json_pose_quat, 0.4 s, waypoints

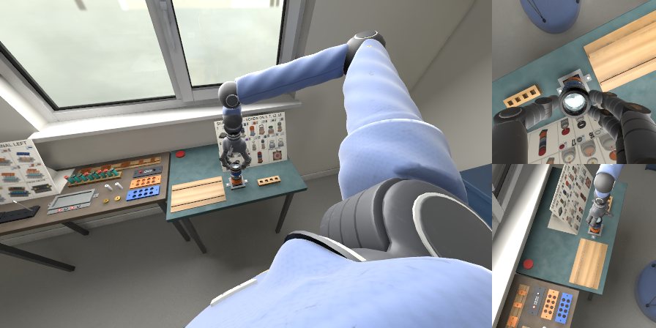R 621 -334 152, 0 0 -100, 76 65 0, 48, tips 0 -36 176, 15 34 178, -15 34 178. Head -35 46. Camera 122 -53 759, 57 -39 -72, -57 -82 0
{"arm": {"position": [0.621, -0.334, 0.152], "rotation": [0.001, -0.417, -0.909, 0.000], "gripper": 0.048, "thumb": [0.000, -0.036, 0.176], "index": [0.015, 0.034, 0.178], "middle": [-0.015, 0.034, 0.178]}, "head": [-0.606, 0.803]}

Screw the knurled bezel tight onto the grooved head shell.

{"arm": {"position": [0.620, -0.334, 0.153], "rotation": [-0.001, -0.468, -0.883, 0.000], "gripper": 0.033, "thumb": [0.000, -0.024, 0.174], "index": [0.015, 0.025, 0.176], "middle": [-0.015, 0.025, 0.176]}, "head": [-0.604, 0.803]}
